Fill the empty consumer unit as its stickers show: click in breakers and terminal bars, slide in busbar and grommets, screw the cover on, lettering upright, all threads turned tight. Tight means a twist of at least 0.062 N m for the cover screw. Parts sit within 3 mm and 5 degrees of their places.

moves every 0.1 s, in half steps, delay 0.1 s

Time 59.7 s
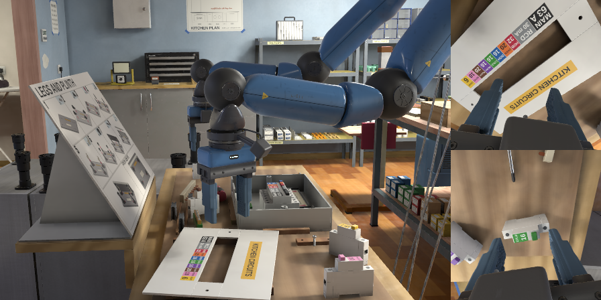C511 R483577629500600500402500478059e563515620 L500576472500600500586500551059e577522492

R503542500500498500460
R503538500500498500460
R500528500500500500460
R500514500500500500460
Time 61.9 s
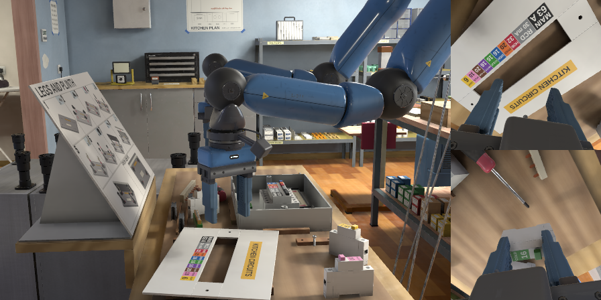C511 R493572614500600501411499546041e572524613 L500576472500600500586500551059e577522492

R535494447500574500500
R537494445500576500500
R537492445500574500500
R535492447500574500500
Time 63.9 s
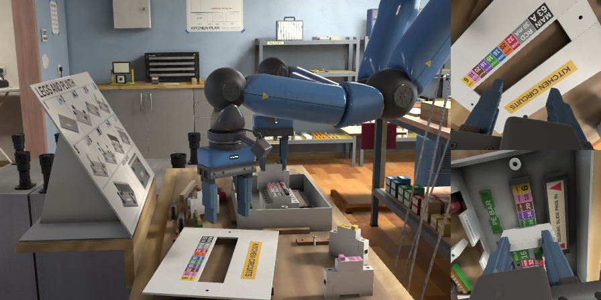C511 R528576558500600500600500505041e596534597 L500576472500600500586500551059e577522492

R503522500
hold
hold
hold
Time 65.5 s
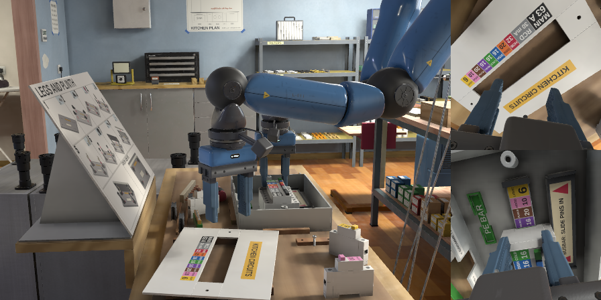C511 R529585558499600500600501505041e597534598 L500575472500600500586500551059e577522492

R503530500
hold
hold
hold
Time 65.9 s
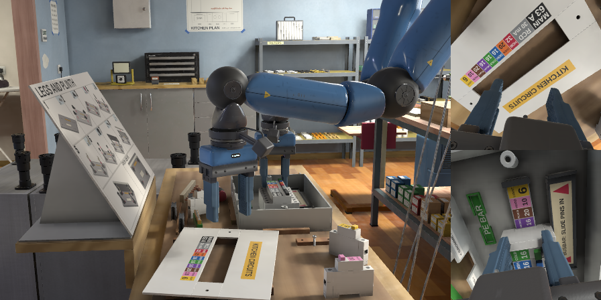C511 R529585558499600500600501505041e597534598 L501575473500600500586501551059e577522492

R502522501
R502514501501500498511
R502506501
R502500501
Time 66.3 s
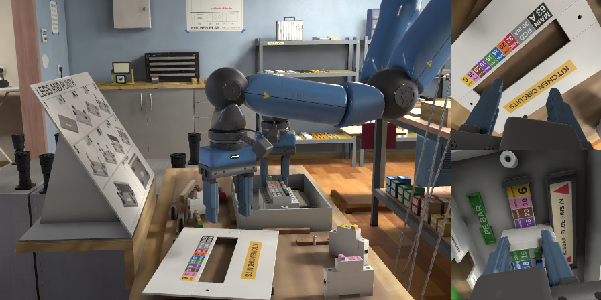C511 R529585558499600500600501505041e598535598 L500576472500600500586500551059e577522492

R501498498500500500500
hold
R502498501
hold
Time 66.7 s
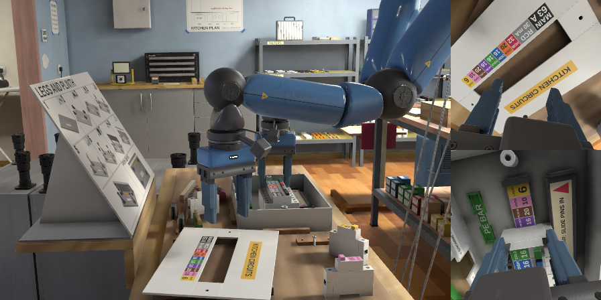C511 R529585557499600500600501505052e598535598 L500576472500600500586500551059e577522492

hold
R500498500
R499482502500498500500
R497464510500492500500
R494458538500470500500
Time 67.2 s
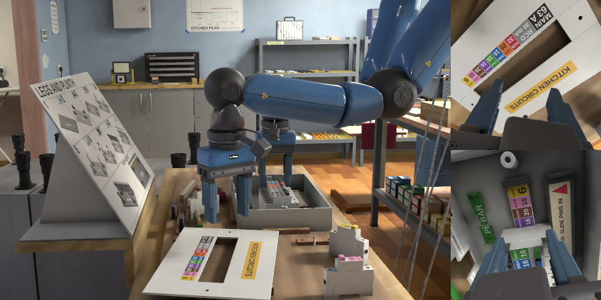C511 R529583558499600500600501506052e598535598 L500576472500600500586500551059e577522492

R487464568501448498507
R481478588501432498500
R480492600500422500500
R480500603500420500500
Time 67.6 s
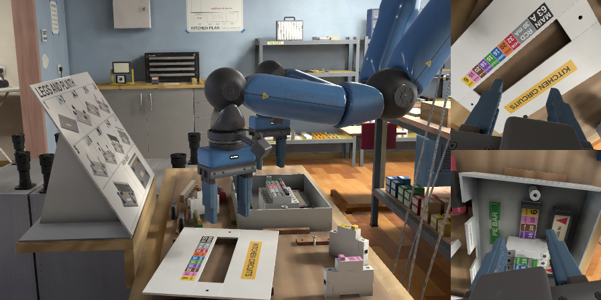C511 R526575571500600500591500541052e598535602 L500576472500600500586500551059e577522492

R479502602503420500500
R479500602503418500500
R480498600500418500500
R479498602500420500500
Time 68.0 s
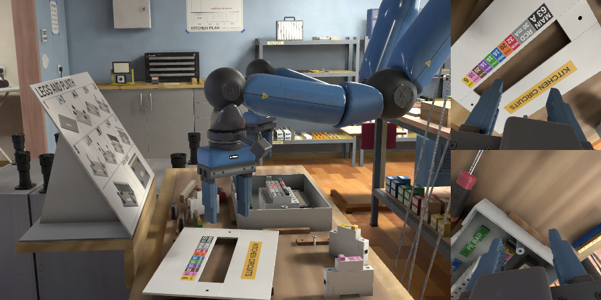C511 R521575594500600500551500586059e598536608 L500576472500600500586500551059e577522492

R479500602503420500500
R479500602503418500500
R479500602502418501500
R479500597502422501500
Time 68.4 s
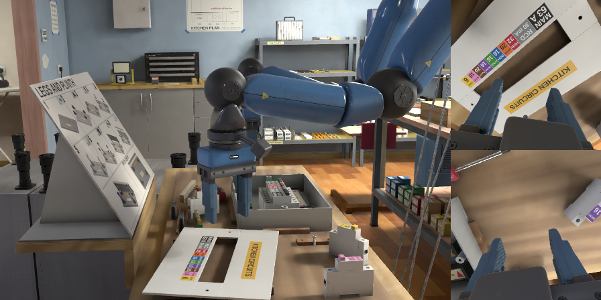C511 R517575617500600500491500600059e595535614 L500576472500600500586500551059e577522492

R480498593503426500500
R486498572501442498500
R488498549500460500500
R495500524502478501500
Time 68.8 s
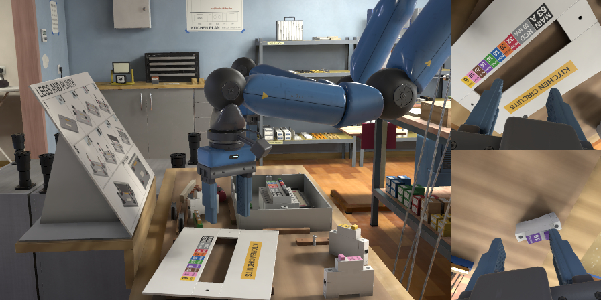C511 R513575636500600500442500581059e589533621 L500576472500600500586500551059e577522492

hold
R501498498
hold
R500502500
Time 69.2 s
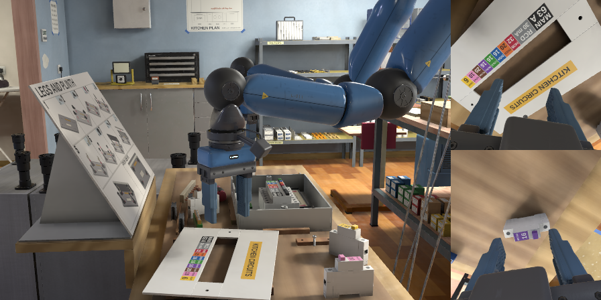C511 R512575640500600501434499575059e589532622 L500576472500600500586500551059e577522492

R500512500
R500524500
R500536500
R500544500500500500460
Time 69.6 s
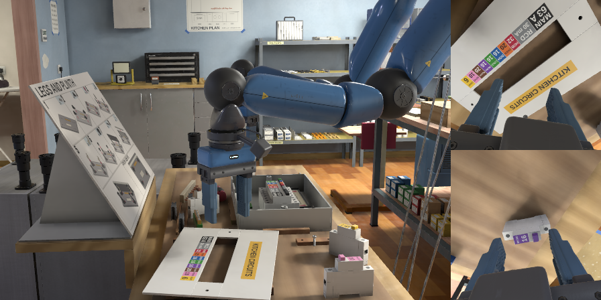C511 R512578640500600501434499575059e589532621 L500576472500600500586500551059e577522492

R501538498499500502460
R501528498499500502460
R500514500
R500504500
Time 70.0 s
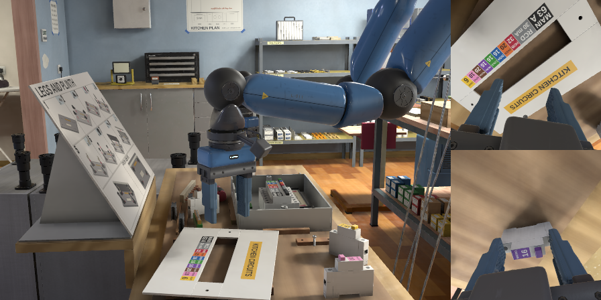C511 R512586639500600500434500575059e590533621 L500576472500600500586500551059e577522492

R500500500500500500460
R500500500500500500490
R500500500500500500490
R500500500500500500490
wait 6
R500482497 L500500517
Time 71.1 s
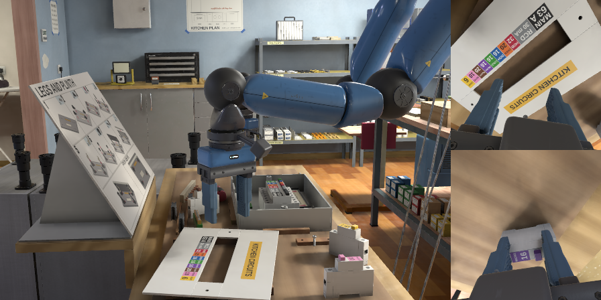C511 R512587639500600500434500575041e590533621 L500576472500600500586500551059e577522492

R500462493500504500500 L498500536
R505442474500522500500 L497498558
R512434451500542500500 L495498569
R516452429500560500500 L497498560
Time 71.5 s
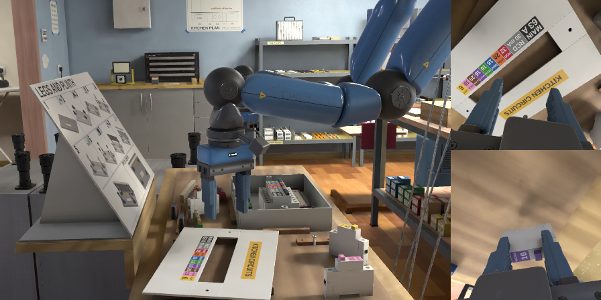C511 R512579637500600500440500580041e590533620 L499576480500600500586500551059e578523495

R518476416498572499500 L499500542
R520488410498576499500 L499500522
R519490409500576500500
R519492409500576500500
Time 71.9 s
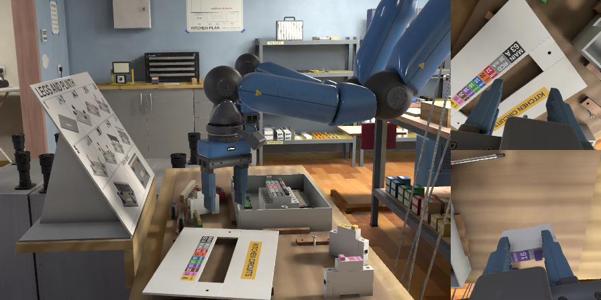C511 R516572619500600500487500599041e593534615 L499576490500600499586500551059e578523500

R517490410499576502500
R519490412498576503500
R519492412496576505500
R517492410495576504500
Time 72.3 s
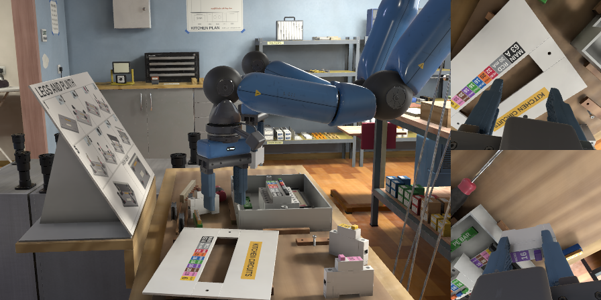C511 R520570599498600501544500590041e596535609 L499576490500600500586500551059e578523499

R517490410495576504500
R517488410494576501500
R517492410496576499500
R518500413497574498500
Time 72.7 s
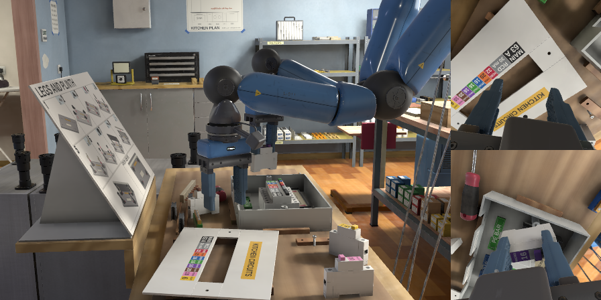C511 R524568579496600499586504551041e598535604 L499576490500600500586500551059e578523499

R519512422499568494500
R513538452499542494500
R507562480501516496500
R504562495
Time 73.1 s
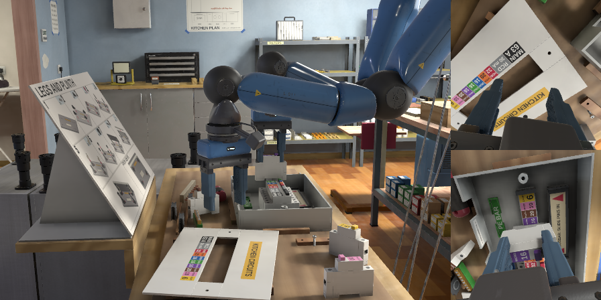C511 R527572563499600500600501507041e596534599 L499576490500600500586500551059e578523499

R504544498
R504524498
hold
R500498500
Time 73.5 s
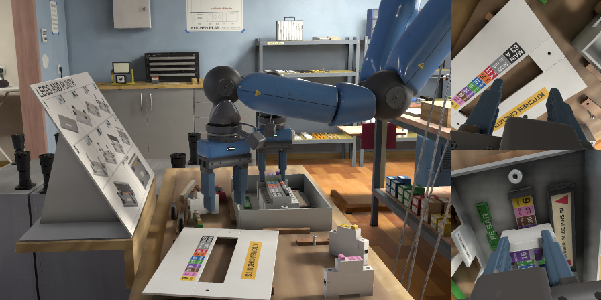C511 R528583562500600500600500505041e598535599 L499576490500600500586500551059e578523499

hold
hold
hold
R503500500
R506500499
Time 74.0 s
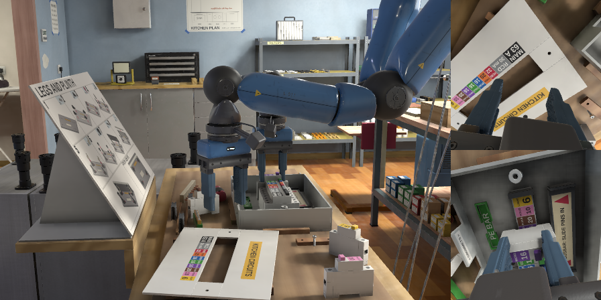C511 R528582562500600500600500505041e598535599 L499576490500600500586500551059e578523499

R506502499
R503508500
R503512500
R502512501
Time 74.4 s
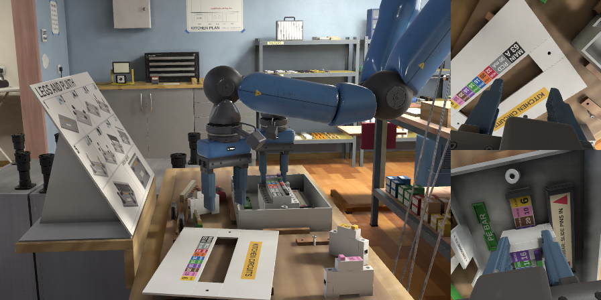C511 R529584562500600500600500505041e598535599 L499576490500600500586500551059e578523499

R502516501
R502518501
R502522501
R502526501
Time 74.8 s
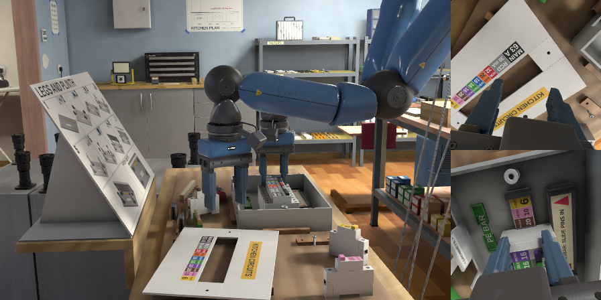C511 R529585562500600500600500505041e598535599 L499575490500600500586500551059e578523499

R502526501
R502530501
R502532501
R502534501
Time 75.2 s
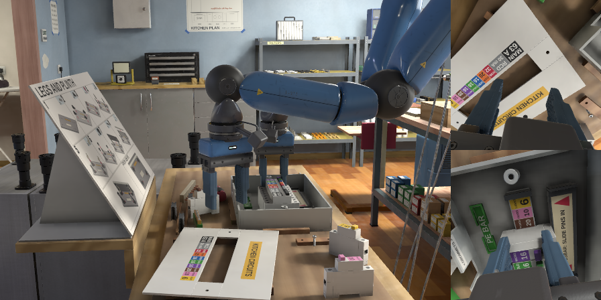C511 R529586562500600500600500505041e598535599 L499575490500600500586501551059e578523499

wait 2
R502524501500500500500 L494498498
R502516501500500500511 L494494498
R502506501
R502498501 L497498500
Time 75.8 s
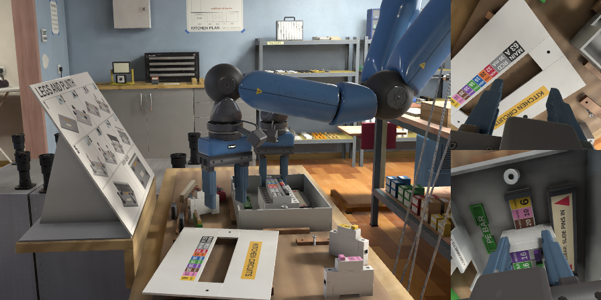C511 R529586562500600500600500505041e598535599 L499574490500600500586500551059e578523499

R502496501
hold
hold
hold
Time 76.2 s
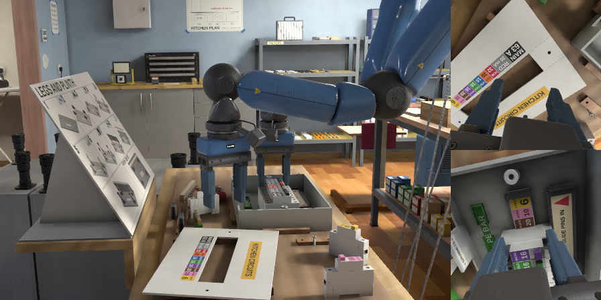C511 R529585562500600500600500505052e599535600 L499574490500600500586500551059e578523499

hold
R500498500
R500490500
R500478500
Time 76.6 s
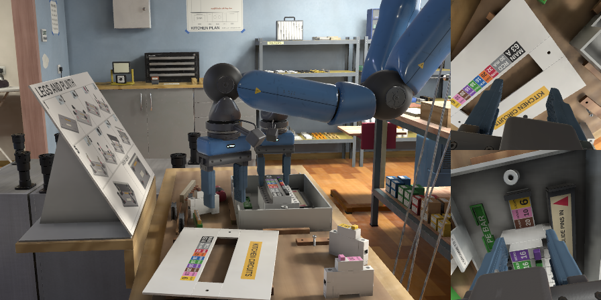C511 R529585562500600500600500505052e599535600 L499574490500600500586500551059e578523499

R500464500
R500456500
R502460501
R500472500
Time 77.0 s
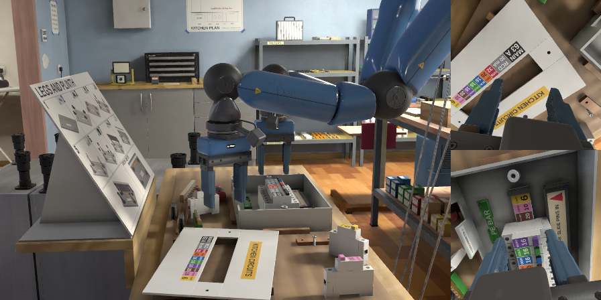C511 R529577562500600500600500505052e598535599 L499574490500600500586500551059e578523499

R500486500
hold
hold
B500499500
B500491500
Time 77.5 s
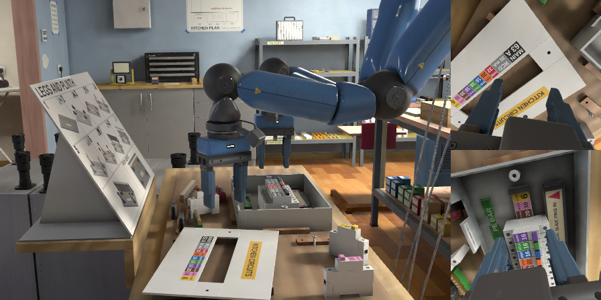C511 R529574562500600500600500505052e597535599 L499574490500600500586500551059e578523499

B500478499
B500464499
B500457499
B500457499
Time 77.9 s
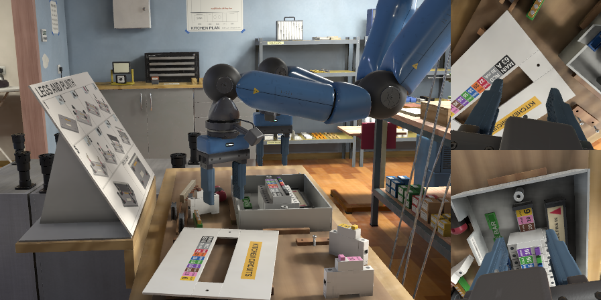C511 R528574572500600501600500505052e597535607 L498575500500600501586500551059e577523508

B500466498
B500480499
R502498484
hold
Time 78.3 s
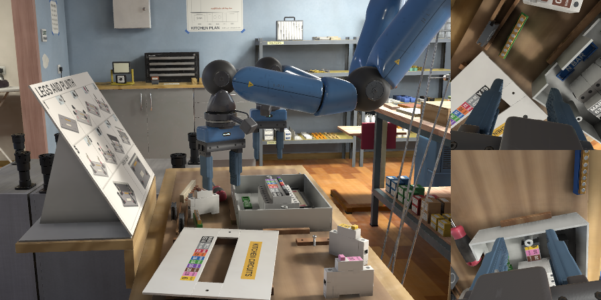C511 R527574589500600499600500504052e596535623 L497574518500600499586501551059e576523524

hold
hold
hold
hold
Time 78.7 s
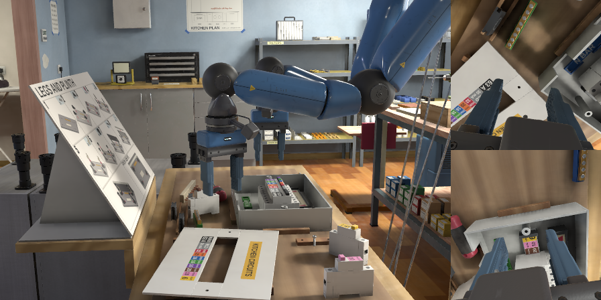C511 R528574584500600501600500504052e596535622 L497575512500600500586500551059e576523523

hold
hold
hold
hold
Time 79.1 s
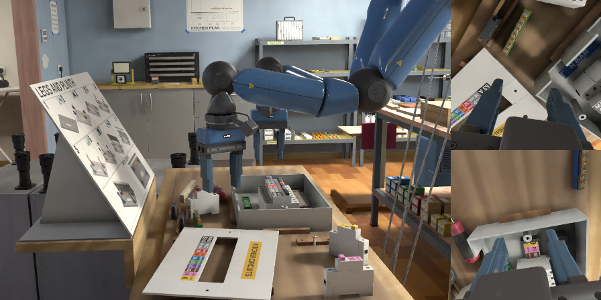C511 R528574587500600500600500504052e596535623 L497574515500600499586500551059e576523524

R509500514 L494500515 B500500500
R517500538500502500477 L485500539
R527500563 L477500563
R536502582500502500500 L470502580
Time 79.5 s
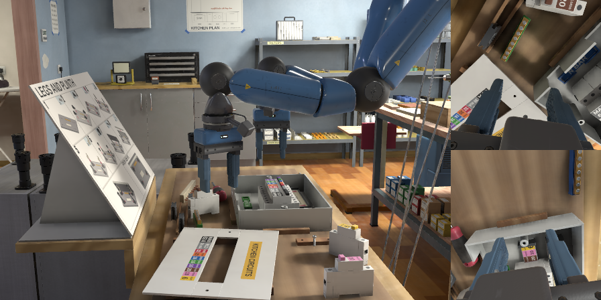C511 R530574591500600500600500503051e599536625 L495575519500600500586500551059e575522525

R545504594500504500500 L468504586
R550502600500504500500 L470502580
R551502601502504501500 L476502562
R551502601502504501500 L483502540502498501500
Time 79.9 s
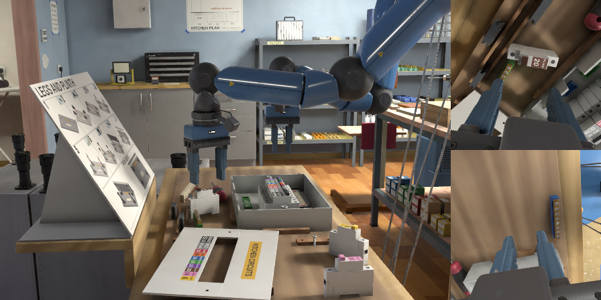C511 R540575613499600500600501501029e612539634 L488576538500600499586500551059e568517532

R548502596500504500500 L493500520
R541502586501504498500 L498498506
R530502563
R520502540
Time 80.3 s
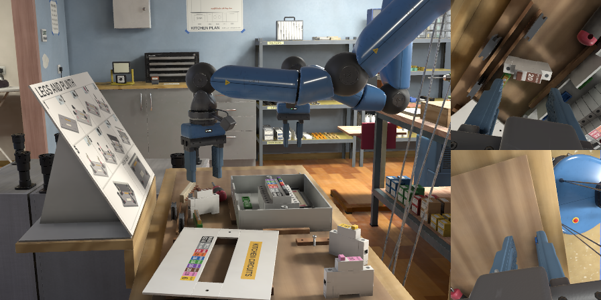C511 R550575633499600500600501498029e626540637 L486576542500600500586500552059e566515535

R507502520
R502500507
hold
hold
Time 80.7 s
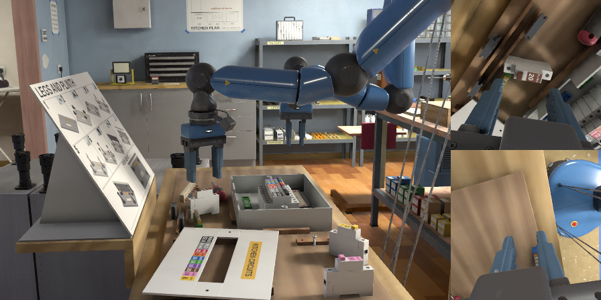C511 R552575636500600500600500498029e629540637 L486576541500600500586500552059e566515535

L500510503500502500500
L501522506
L501534506
L499542504500500500460
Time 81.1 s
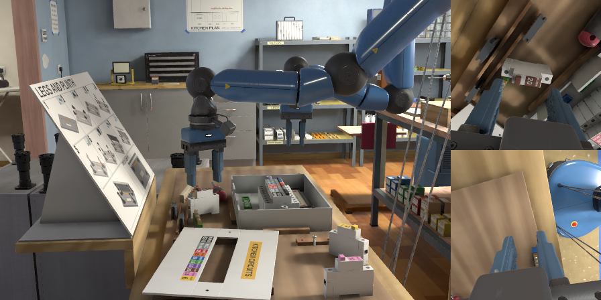C511 R552575636500600500600500498029e629540637 L486579542500600500586500551059e566515535

L499538502500500500460
L500528500500500500460
L500514500
L500502500500500500460
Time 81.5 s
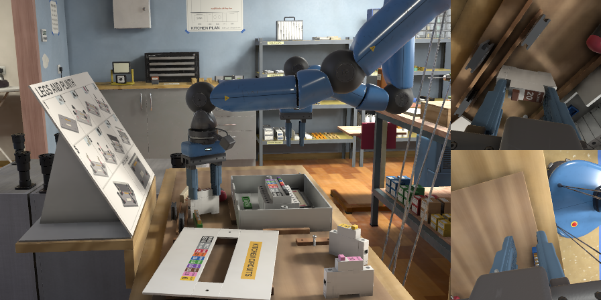C511 R552575636500600500600500498029e629540637 L486587542500600500586500551043e565513535

L503498500500500500490
L501498498500500500490
L500498500500500500490
hold
hold
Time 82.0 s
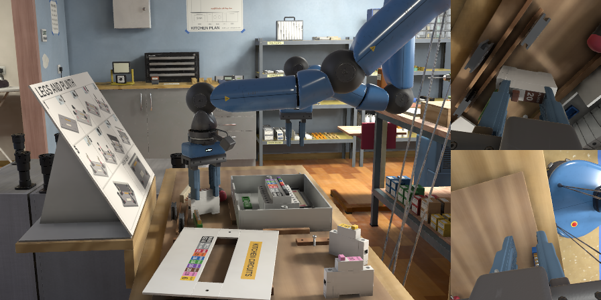C511 R552575636500600500600500498029e629540637 L486587542500600500586500551041e565513535

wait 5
L499498502
hold
L500498500
hold
L501496498
L503480500
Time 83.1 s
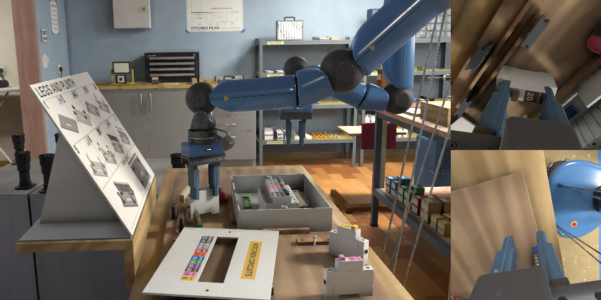C511 R552575636500600500600500498029e629540637 L486587543500600500586500551041e564513535

L505462504500492500500
L516452509500470500500
L530450517500450500500
L539460522500436500500
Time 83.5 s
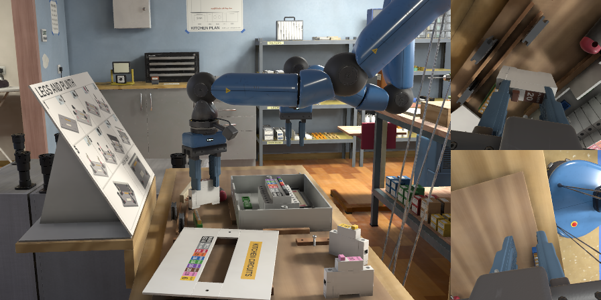C511 R552575636500600500600500498029e629540637 L488580543500600500580500560041e567516536

L540474523501428498500
L540482523501426498500
L539482525500426500500
L539482525500426500500
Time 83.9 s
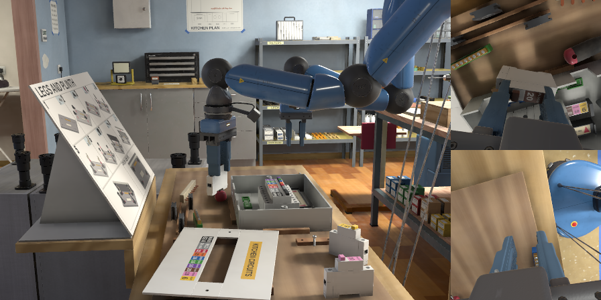C511 R552575636500600500600500498029e629540637 L496573548500600500539500592041e575522537

L540480523501426498500
L540480523501426498500
L540482523500426500500
L539482525500426500500
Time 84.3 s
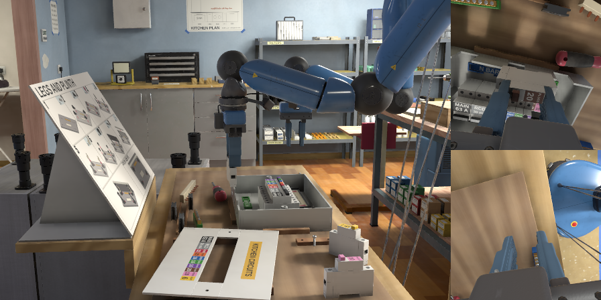C511 R552575636500600500600500498029e629540637 L505569553500600500483500599041e582527538

L539482525501426498500
L539482525503426502500
L538480523504426508500
L538480523507424510500
